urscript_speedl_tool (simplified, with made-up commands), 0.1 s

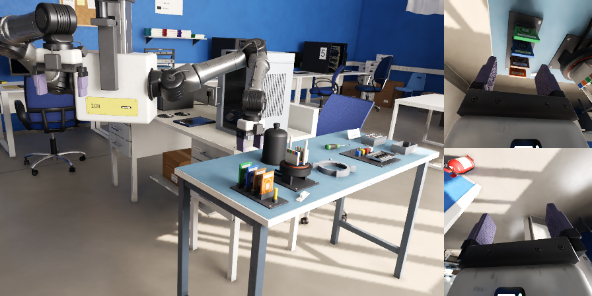R -404 157 932, 0 100 0, 100 0 -2, 94. L 121 392 1289, 0 100 0, 78 0 62, 72. Base. Camera 575, 1 30 95, 100 -5 0

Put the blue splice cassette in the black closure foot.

right: speedl(in_tool([0.000, 0.000, 0.000, 0.00, 0.00, 0.00]), a=5)
right: rq_move(0)
left: speedl(in_tool([-0.004, 0.033, 0.139, 0.00, 0.00, 0.00]), a=5)
left: rq_move(60)
set_base([0.000, 0.000, 0.00])
